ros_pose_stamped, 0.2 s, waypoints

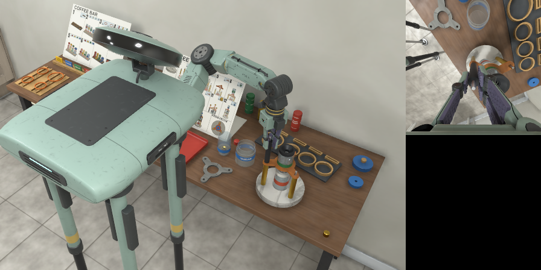R 454 -303 244, 0 -1 -100, 87 -50 0, 18. Base. Camera -608 -697 1253, 63 40 -66, 55 -83 2
pose: {position: {x: 0.4536, y: -0.3032, z: 0.2443}, orientation: {x: 0.865, y: 0.502, z: -0.001, w: 0.003}}
gripper: {position: 0.0179}
base: {forward: 0.0000, left: 0.0000, turn_left: 0.000}

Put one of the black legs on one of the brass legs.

pose: {position: {x: 0.4537, y: -0.3030, z: 0.2444}, orientation: {x: 0.865, y: 0.502, z: -0.003, w: 0.005}}
gripper: {position: 0.0301}
base: {forward: -0.0007, left: 0.0001, turn_left: 0.000}
